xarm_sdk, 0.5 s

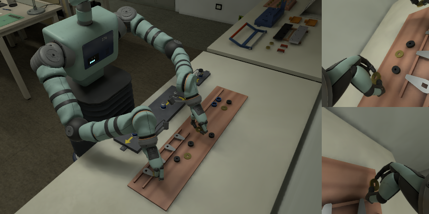R 656 -287 55, 0 0 -100, 79 -62 0, 15, tips 14 19 91, 14 56 92, 6 37 54. L 671 -30 54, 0 0 -100, -94 34 0, 14, tips 14 -19 91, 14 -56 92, 5 -36 55. Base. Camera 991 -681 795, -47 60 -65, 81 58 -5
right.set_servo_cartesian([656.3, -287.1, 54.9, 179.9, -0.3, 51.7])
right.set_gripper_position(154)
right.move_thumb(14.3, 19.3, 91.3)
right.move_index(14.2, 56.4, 92.2)
right.move_middle(5.6, 36.6, 54.5)
left.set_servo_cartesian([671.4, -29.9, 54.4, -179.9, 0.1, -110.0])
left.set_gripper_position(150)
left.move_thumb(14.1, -19.4, 91.5)
left.move_index(14.2, -56.2, 92.0)
left.move_middle(5.4, -36.3, 54.7)
base.move(0.0, 0.0, 0.0)

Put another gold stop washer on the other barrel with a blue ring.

right.set_servo_cartesian([564.5, -231.4, 68.4, 180.2, 0.0, 88.8])
right.set_gripper_position(2)
right.move_thumb(14.2, 23.9, 89.1)
right.move_index(15.5, 49.9, 89.6)
right.move_middle(5.6, 37.6, 53.1)
left.set_servo_cartesian([573.8, 3.7, 69.6, -180.0, -0.1, -108.6])
left.set_gripper_position(0)
left.move_thumb(14.0, -24.9, 89.0)
left.move_index(15.3, -49.0, 89.0)
left.move_middle(5.4, -36.9, 53.6)
base.move(-0.1, 0.1, 0.0)
